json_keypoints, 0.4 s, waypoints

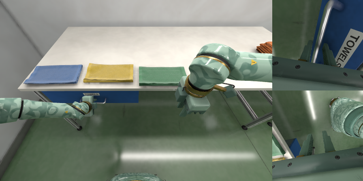R 363 -169 945, 0 0 -100, -100 -2 0, 26. L 554 269 684, 67 -1 -74, 74 0 67, 28. Base. Head 0 52. Camera 160 0 1320, 62 0 -79, 0 -100 0
{"right": {"points": [363.2, -169.3, 1065.3, 386.1, -168.2, 945.3, 340.0, -169.2, 945.4]}, "left": {"points": [473.7, 270.8, 773.4, 571.9, 269.2, 700.5, 536.2, 269.0, 668.3]}, "base": [0.0, 0.0, 0.000], "head": [-0.001, 0.908]}

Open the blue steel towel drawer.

{"right": {"points": [363.1, -169.2, 1065.4, 386.0, -168.2, 945.4, 339.8, -169.1, 945.5]}, "left": {"points": [475.7, 270.7, 772.2, 573.6, 268.8, 698.6, 537.7, 268.5, 666.6]}, "base": [-0.2, -0.4, 0.000], "head": [-0.003, 0.908]}
